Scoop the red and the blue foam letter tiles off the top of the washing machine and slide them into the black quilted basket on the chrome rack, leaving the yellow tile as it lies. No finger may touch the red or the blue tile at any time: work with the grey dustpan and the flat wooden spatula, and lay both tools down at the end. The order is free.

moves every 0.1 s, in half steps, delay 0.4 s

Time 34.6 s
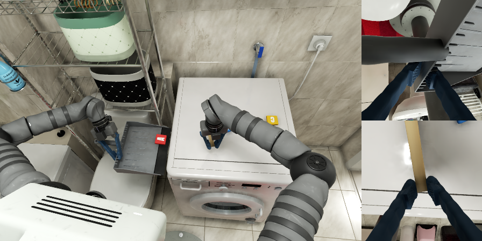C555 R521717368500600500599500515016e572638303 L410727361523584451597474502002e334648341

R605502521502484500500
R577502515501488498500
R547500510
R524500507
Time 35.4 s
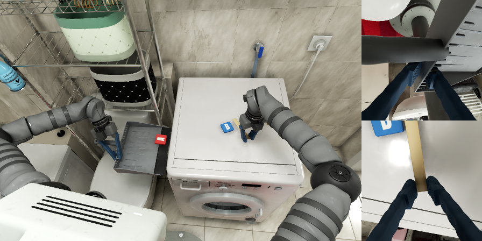C555 R555717375500600500595500532016e579637296 L410727361523584451597474502002e334648341

R498506499
R500514498
R500524498
R501528498
R500528500
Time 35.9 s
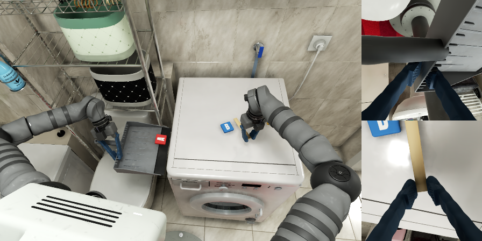C555 R555718375501600500595499532016e579637296 L410727361523584451597474502002e334648341

R498522499
R489514496500498502500
R477508491500496502500
R458502485500492500500
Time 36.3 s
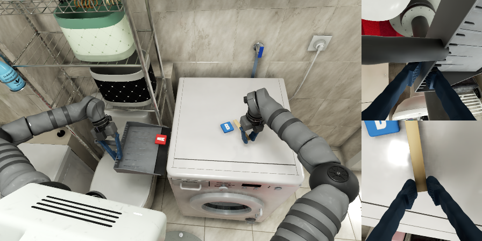C555 R555722374501600500595499532016e579639296 L410727361523584451597474502002e334648341

R442500481500490500500
R431500477500490500500
R429500476500490500500
R426500472498492500500
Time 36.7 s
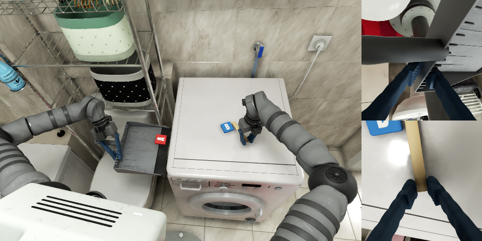C555 R552724373500600500594500534016e579640296 L410727361523584451597474502002e334648341

R423500471498494500500
R422500467499496502500
R424500466500496502500
R422500465
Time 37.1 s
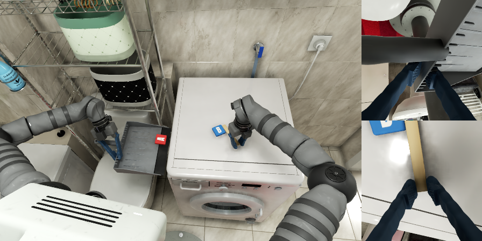C555 R540724370501600501592499539016e578640297 L410727361523584451597474502002e334648341

R420500465e486512511
R420500463498502500500
R420500463498504500500
R422500463498506500500
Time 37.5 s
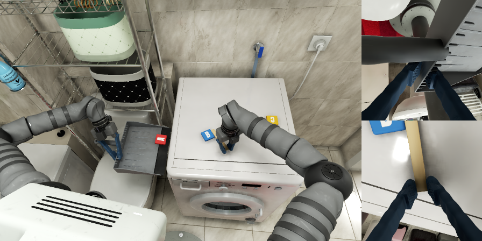C555 R528724364500600500591500541016e576640298 L410727361523584451597474502002e334648341

R420500463500506500500
R420500463500508500500
R422500465500510500500
R429500469500510500500
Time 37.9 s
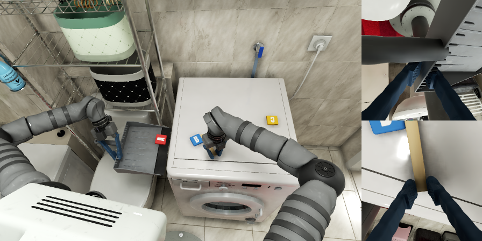C555 R514724358500600500592500540016e573642301 L410727361523584451597474502002e334648341

R436500474500510502500
R441502477500510502500
R444502478500510500500
R444502478498510500500
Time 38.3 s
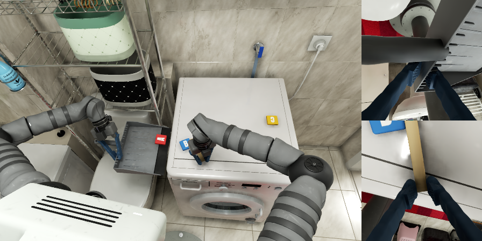C555 R501724352501600500594499535016e568643305 L410727361523584451597474502002e334648341

R444500478500510500500
R446500480500510500500
R445500482500512500500
R445502484500512500500
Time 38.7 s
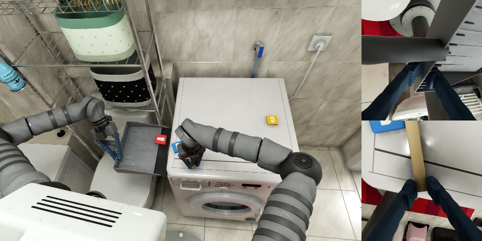C555 R491724348500600500596500529016e563645308 L410727361523584451597474502002e334648341

R443502483500514500500
R443502484500514500500
R443500484500514500500
R443500486500514502500
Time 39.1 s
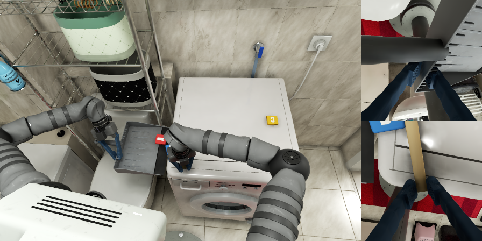C555 R482724345500600500597500523016e557646311 L410727361523584451597474502002e334648341

R443500486500514502500
R450502489500512502500
R459502491500510500500
R482496494
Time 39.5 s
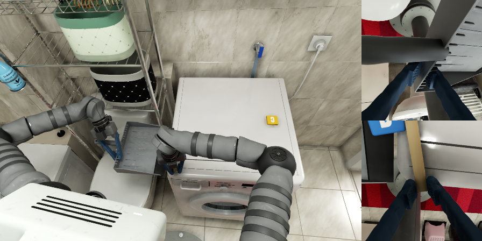C555 R473724343500600500599500515016e550648315 L410727361523584451597474502002e334648341

R505488495
R530474495
R544464494
R542462496
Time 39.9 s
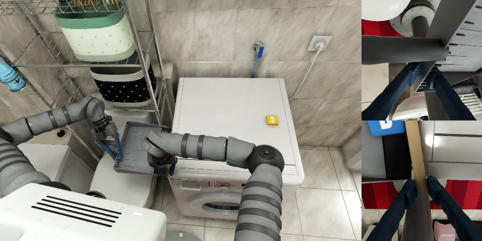C555 R465724341500600500600500509016e545650317 L410727361523584451597474502002e334648341

R532468497
R518480498
hold
hold
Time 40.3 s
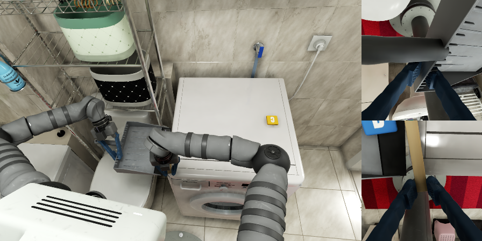C555 R471719340500600501600500509016e551646315 L410727361523584451597474502002e334648341

hold
R511500504
R528502506e522506489
R558502511502498500500
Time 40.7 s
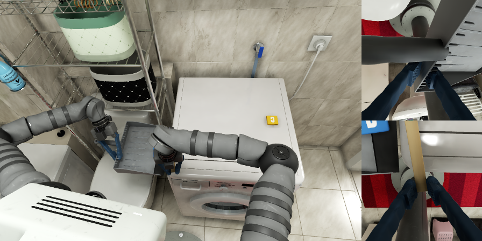C555 R473717340500600500600500508016e553644314 L410727361523584451597474502002e334648341

R586504517504498501500
R614504523506498501500 L496496501
R632504527506498501500 L492492500501500494500
R645504530508496500500 L484484502499500488500
R647504532508496500500 L478474501498498484500
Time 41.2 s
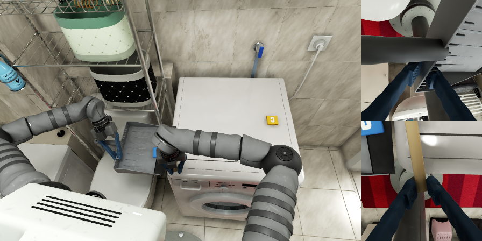C555 R479717341500600501600500509016e559644311 L410727361523584451597474502002e334648341

R649506531508496500500 L473462498498494484500
R649506531508498498500 L475448489501490485500
R648506529508496498500 L478428476501482487500
R649504531508496500500 L482406465500474492500
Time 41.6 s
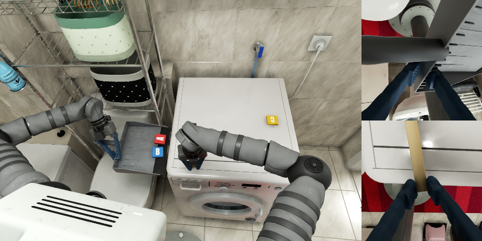C555 R501718346499600505599500511016e575643299 L409726361526583451596471502002e332646339

R649504531508496500500 L488388456499466494500
R649504531508498500500 L491378453500462498500
R640506527506498501500 L495376452500460498500
R627508526506498499500 L497374451500460498500e469434386
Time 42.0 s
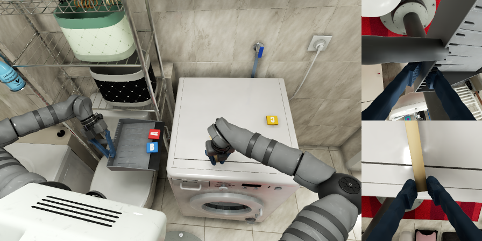C555 R525719351499600509599500513016e587641286 L404716359536581453593464508002e326636330

R597514521506498499500 L497376453499458496500
R569522515 L496378458499456496500
R541532509 L498382464499454496500
R524538505 L499386467500452498500e493470382
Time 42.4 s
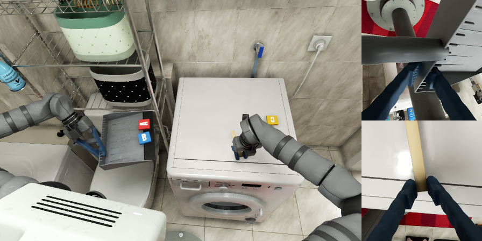C555 R550719356498599513599500515016e594641276 L403697351545581462589464528002e319622313

R511538504 L502390475500450498500e497480392
R502534500500498500524 L502394481500450498500e502488403
R500522500 L505404495500450498500
L504418507500448498500
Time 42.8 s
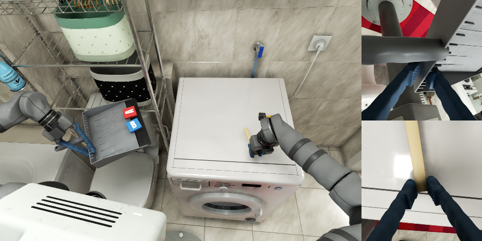C555 R561723358498599515599500515016e595644273 L402676344554580475578463550002e316615292

L505440523498450499500
L504456534498452500500
L503472540498458500500
R500498500 L503480538500464502500
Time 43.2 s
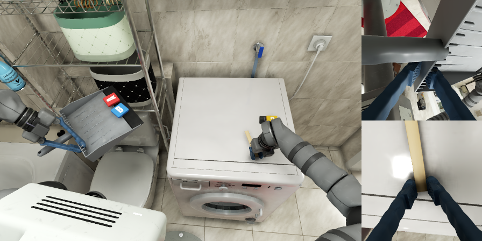C555 R562728358498599515599500516016e595646273 L403659342559581491560464571002e317612278

R500488498 L501488531502474500500
R501474496 L501492522502484500500
R506450488 L501496512502492500500
R513426478
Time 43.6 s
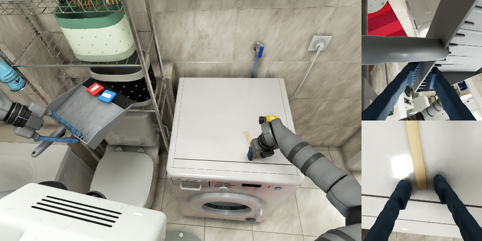C555 R562729359498599515599500516040e595646273 L404652347558581506539466586002e318609275

R528410463
R545402446 L500498500502500501500
R562402432
R571406424
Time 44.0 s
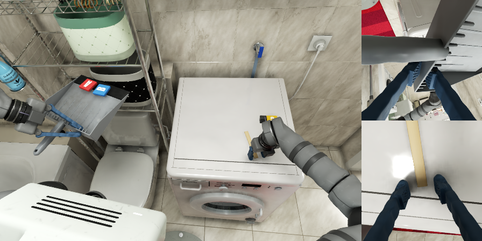C555 R562724358498599515599499516040e596642271 L404651351558581511530466589002e319608275

R571414424 L500498500502500501500
R562426432 Le499506502
R547446448
R533464466
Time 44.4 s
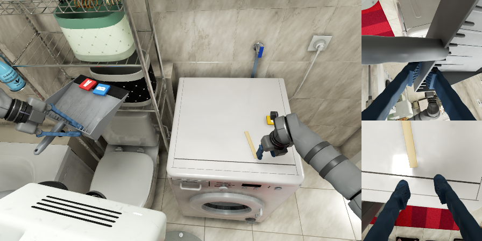C555 R570708349498599516599499516040e601634258 L404651351557581511530466589002e319608275

R518480481
L500500500
hold
hold
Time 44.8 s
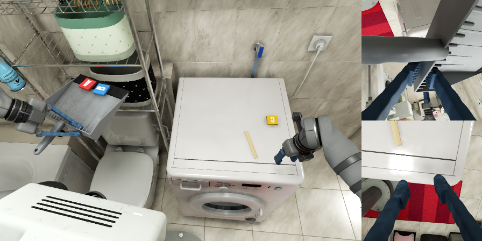C555 R580696338498599516599499516040e604630247 L404651351557581512530466589002e318608276

hold
L508498508502496500500
L519496518500492500500
L532496532498486500500
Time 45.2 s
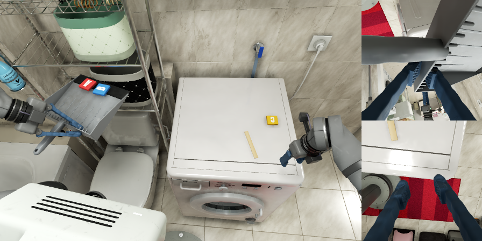C555 R582694336498599515599500516040e604629245 L404651351557581512530466589002e318609276

L542494541498482500500
L548494548498480500500
L549492552498478500500
L550494554496478501500
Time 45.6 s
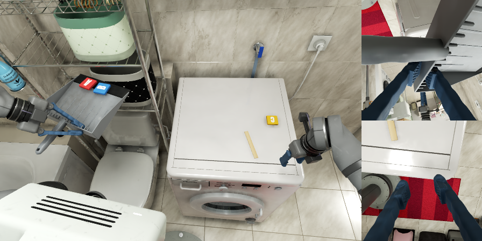C555 R582694336498599515599500516040e604629246 L406651353556582513527467591002e319607279

L550494554498478500500e514488585
L550494554498480500500e516490587
L548492555498480500500
L546490555496480501500
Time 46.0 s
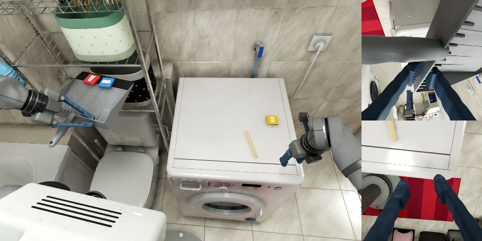C555 R582694336498599515599499516040e604629246 L414650361554583517516470594002e320603292

L543486554494480501500
L533474544486486503500
L520460532478492503500
L509450522472496502500
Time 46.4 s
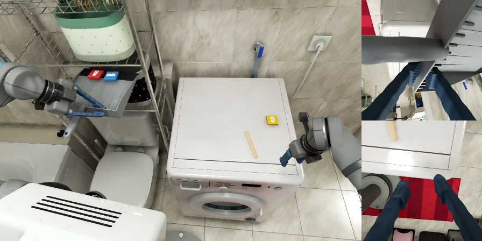C555 R582694336498599515599499516040e604629246 L422649370550584521505473596002e323601306

L504444518470498503500
L504444518470500503500
L505444519468500503500
L503446522468500503500
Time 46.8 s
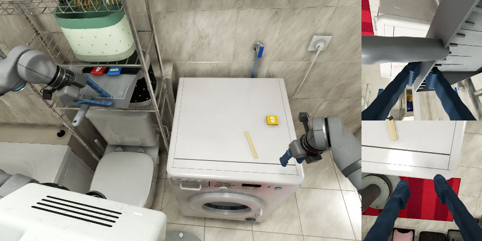C555 R582694336498599515599499516040e604629246 L427644377548587514498485599002e330595317

L503450524470500503500
L503456522474500504500
L503466520480500503500
hold
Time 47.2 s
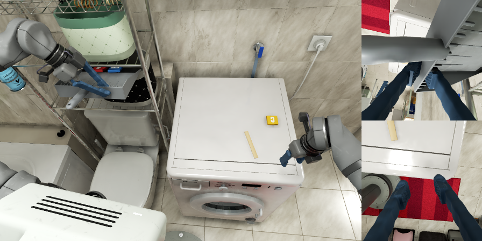C555 R582694336498599515599499516040e604629246 L427635380546589497498504600002e339585323

L501490506
hold
hold
hold
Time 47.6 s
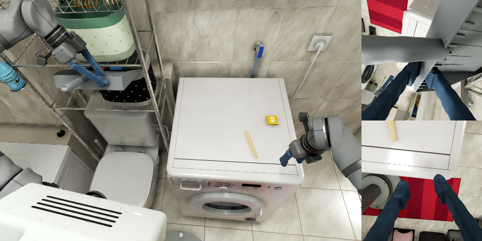C555 R582694336498599515599499516040e604629246 L428629383545588485498518598002e347580328

L500500500500500502500
hold
hold
hold
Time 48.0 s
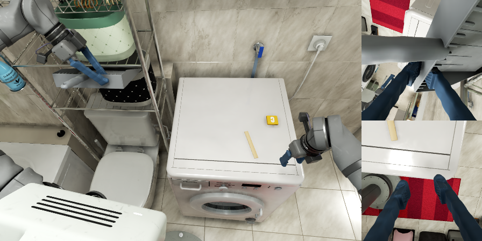C555 R582694336498599515599500516040e604629246 L428628383545588484498518598002e347579328

L496506493506500501500
L496518482514500499500
L494540464530500497500e433548458
L490556449542502496500
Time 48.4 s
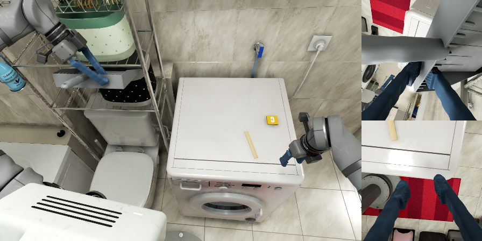C555 R582694336498599515599500516040e604629246 L428628383545588484498519598002e348579328

L482558441544506496500e400598441
L475552436538510495500
L464542434532516497500e427588435
L450532427524524497500e443552406
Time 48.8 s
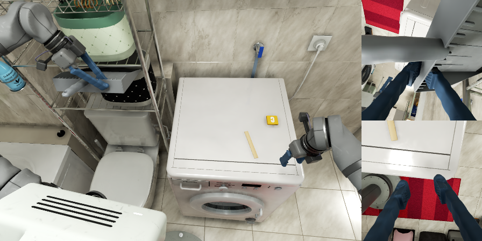C555 R582694336498599515599500516040e604629246 L427634379546589496498505600002e338586322

L434522421520532497500e454530381
L420518414516538498500e463524367
L414518411514542499500e471528365
L423518409512550497500
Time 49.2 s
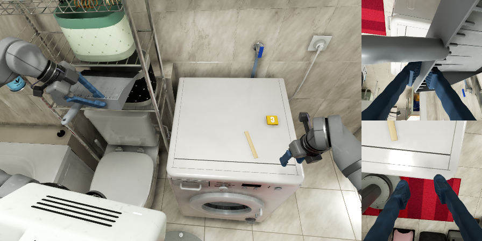C555 R582694336498599515599500516040e604629246 L421642368549586510506485599002e325601311

L438518410510558498500
L459526421506564501500
L478536439502566501500
L488560466500566502500
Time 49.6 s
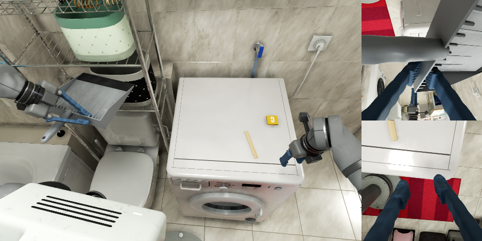C555 R582694336498599515599500516040e604629246 L408646353554584505528476593002e319606289

L493584487500564502500
L496606509500562502500
L503618520500558502500
L519618528502554501500e510548623
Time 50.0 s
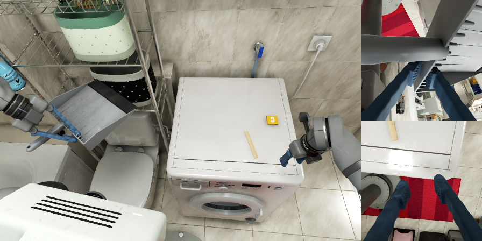C555 R582694336498599515599500516040e604629246 L403652342553584487560474576002e318610286

L536614533502548500500
L561602531504544499500
L579594531502538500500
L599582526504534499500
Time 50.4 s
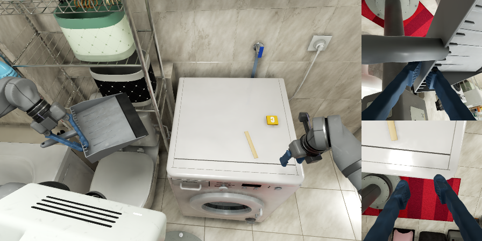C555 R582694336498599515599499516040e604629246 L404671344544584469582475551002e318614303

L611574526502530500500
L618568524503528497500
L623568525501528498500
L625568524501528498500
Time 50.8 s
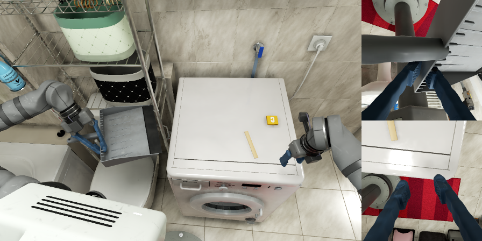C555 R582694336498599515599499516040e604629246 L415687349535584459592476530002e324631328

L627568524501526498500e627592596
L632566521502522500500
L636564518503518497500
L637562515503512497500
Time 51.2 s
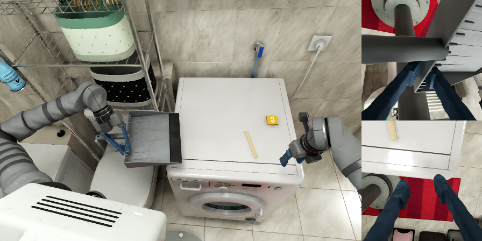C555 R582694336498599515599499516040e604629246 L435699354528584454596476514002e342653349

L630560513
L609552510
L583548505
L552544504
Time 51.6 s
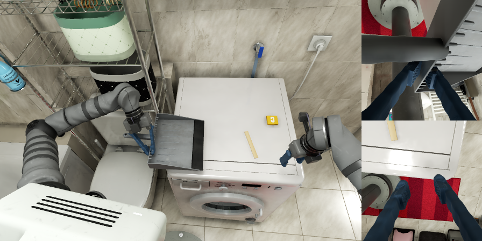C555 R582694336498599515599499516040e604629246 L457710357522584451597476503002e365666362

L530542503
L513538503
L504534501
L500522500
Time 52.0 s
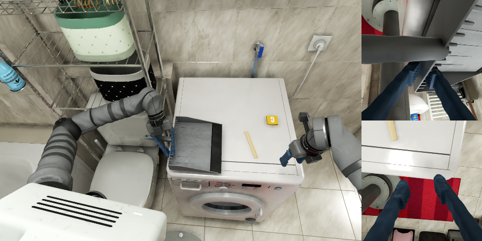C555 R582694336498599515599499516040e604629246 L473719358522584451597476502002e379672365

hold
hold
L500498500500500502500
hold
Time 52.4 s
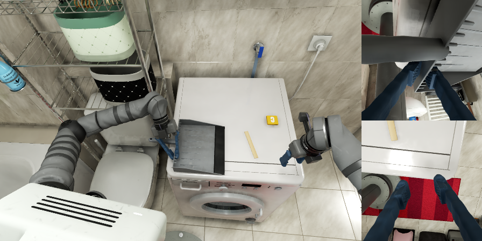C555 R582694336498599515599500516040e604629246 L475725358522584451597475502002e381674365

hold
hold
L500500500500500498539
hold
hold
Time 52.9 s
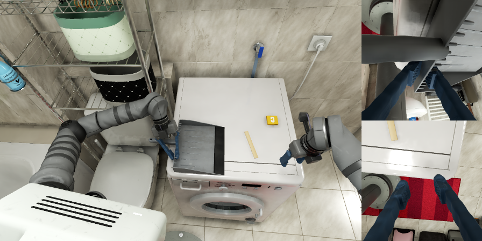C555 R582694336498599515599500516040e604629246 L475725358522585451597476502002e381674365

L500500500500500498500
hold
hold
hold
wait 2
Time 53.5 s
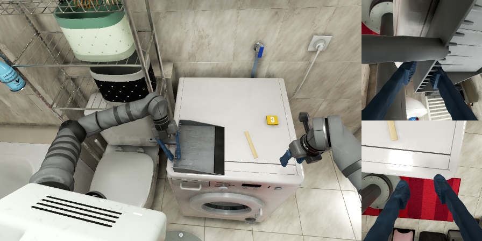C555 R582694336498599515599500516040e604629246 L475725358522584451597476502045e381674365

L499492502500500498500
L497480505
L493452506
L489424505
L480396494
L471380480
L465378465
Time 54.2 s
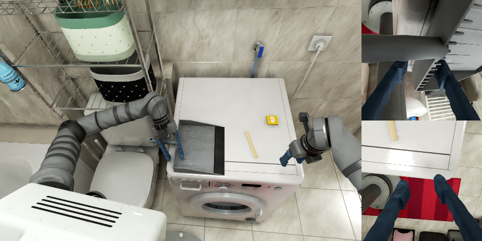C555 R582694336498599515599500516040e604629246 L475723359523584451597474502045e380673365

L461386456
L466410461
L474436469
L486466483
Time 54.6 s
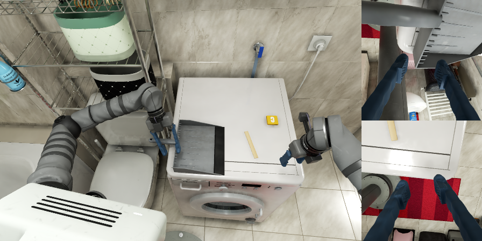C555 R582694336498599515599500516040e604629246 L471706357523584451597474502045e376665367

L494484491
hold
hold
hold
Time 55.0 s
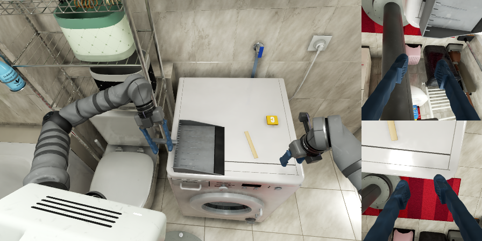C555 R582694336498599515599500516040e604629246 L466692351523584451597474502045e372660367

hold
hold
hold
hold
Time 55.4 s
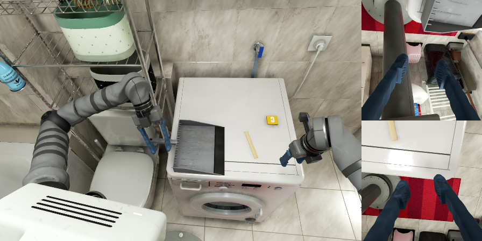C555 R582694336498599515599500516040e604629246 L465690350523584451597474502045e372660367

hold
hold
hold
hold
